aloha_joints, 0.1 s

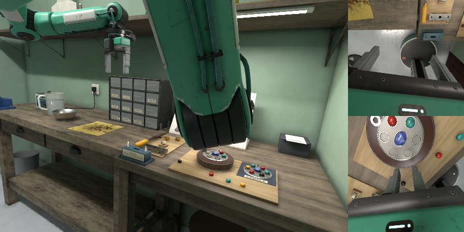R joints 26 5 -34 76 17 -95 66, 586 -84 77, 1 0 -100, -57 -82 0, 25. L joints 51 57 -57 122 -108 99 -123, 475 279 329, 0 0 -100, 0 -100 0, 110. Torso joints 901. Base. Camera 5 -398 318, 77 60 -20, 62 -78 7
[0.896, 0.991, -0.997, 2.123, -1.881, 1.737, -2.141, 1.00, 0.457, 0.081, -0.588, 1.324, 0.303, -1.659, 1.150, 0.23, 0.901, 0.000, 0.000, 0.000]

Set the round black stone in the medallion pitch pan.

[0.896, 0.989, -0.998, 2.122, -1.881, 1.737, -2.140, 1.00, 0.424, 0.059, -0.650, 1.361, 0.300, -1.665, 1.095, 0.23, 0.901, 0.000, 0.000, 0.000]
